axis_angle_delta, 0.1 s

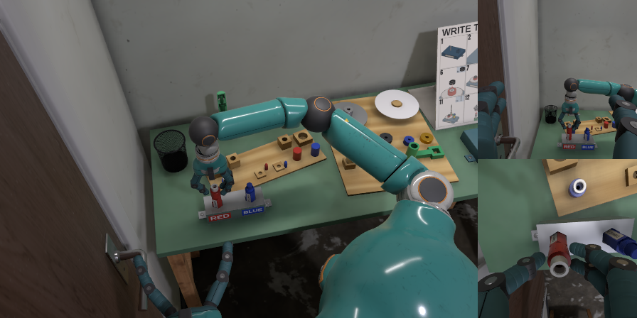R 548 16 120, 0 0 -100, -65 -76 0, 30, tips 0 -24 145, 12 23 147, -12 23 147. L 317 295 428, 77 -63 11, -63 -78 -3, 126, tips 0 75 145, 12 -74 147, -12 -74 147. Base. Camera 11 456 1068, 45 -46 -77, -76 -65 -6

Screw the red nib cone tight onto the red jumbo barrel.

right position: 0.0 0.0 0.0; rotation: 0.06 -0.11 -0.99 0.1; gripper: 2.1; thumb: 0.0 0.5 0.0; index: 0.0 -0.5 0.0; middle: 0.0 -0.5 0.0
base: 0.0 0.0 0.0
